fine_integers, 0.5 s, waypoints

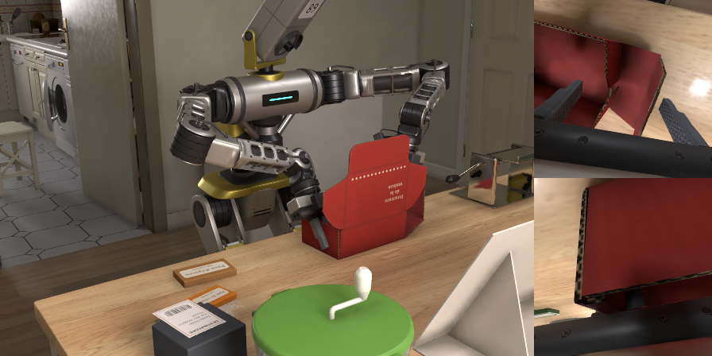R 431 -91 798, 58 1 -82, -2 100 0, 9. L 390 160 858, 0 -29 -96, -2 96 -29, 106. Base. Camera 1570 -970 1397, -81 51 -29, 54 84 -3
43108,-9068,79818,-206,25283,109,897,39049,15979,85841,-272,31065,-4534,10600,0,0,0

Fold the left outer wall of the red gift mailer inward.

43198,-9136,78534,-119,25162,101,0,39209,16269,83002,-295,29871,-9441,10983,-1,-11,-4
